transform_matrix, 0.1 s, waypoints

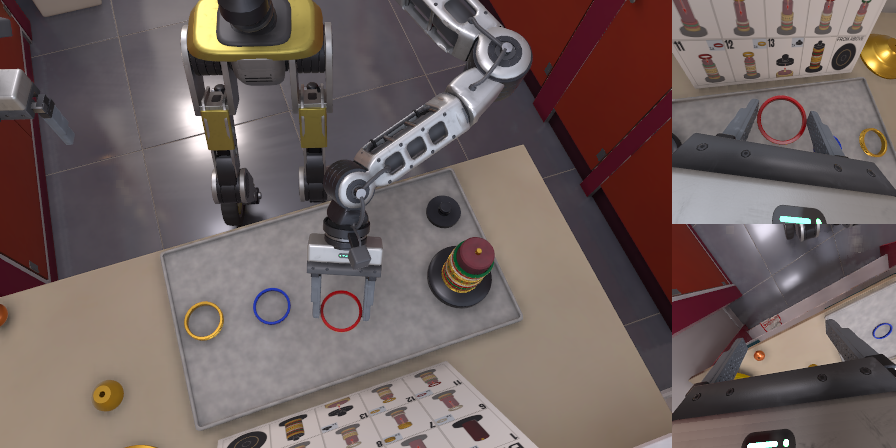R 361 -299 1091, 0 0 -100, 0 100 0, 110. L 601 162 942, 71 -7 -71, -9 -100 0, 68. Base. Camera 794 137 1738, -39 2 -92, 4 100 1
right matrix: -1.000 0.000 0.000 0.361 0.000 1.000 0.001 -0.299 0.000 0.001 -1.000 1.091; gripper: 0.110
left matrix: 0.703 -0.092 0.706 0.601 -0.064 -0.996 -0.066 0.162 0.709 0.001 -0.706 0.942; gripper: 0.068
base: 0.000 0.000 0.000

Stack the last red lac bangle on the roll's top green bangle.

right matrix: -1.000 0.000 0.000 0.360 0.000 1.000 0.000 -0.299 0.000 0.000 -1.000 1.091
left matrix: 0.704 -0.088 0.705 0.569 -0.062 -0.996 -0.063 0.252 0.708 0.001 -0.707 0.974; gripper: 0.063
